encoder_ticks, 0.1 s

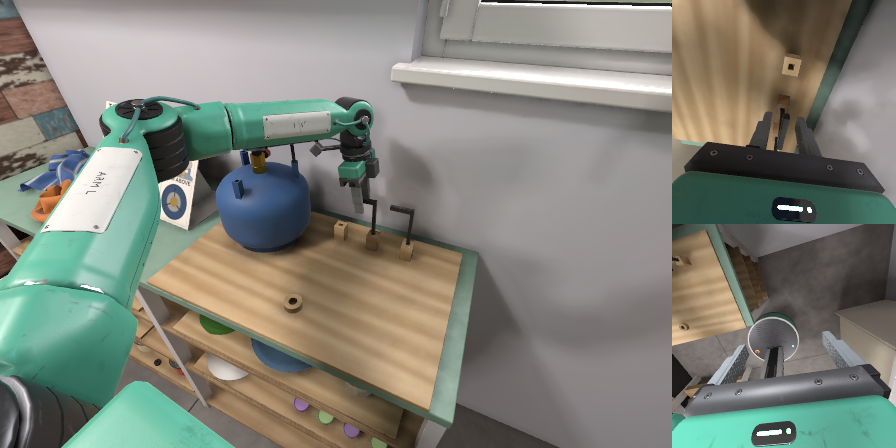R joints 145 40 -114 100 -48 98 -126, 488 -208 435, 0 0 -100, 0 -100 0, 110. L joints 101 41 -105 74 -72 79 -56, 709 285 141, 1 -17 -99, 100 6 0, 35. Torso joints 565. Base. Head 29 38. Camera 131 42 568, 69 38 -62, 48 -88 0
3699,2509,755,3191,1499,3163,617,110,3198,2515,849,2894,1234,2946,1414,35,565,0,0,2048,2374,2480

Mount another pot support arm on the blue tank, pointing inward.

3699,2508,755,3191,1499,3163,617,110,3198,2519,851,2896,1236,2944,1412,0,565,0,0,2048,2374,2480
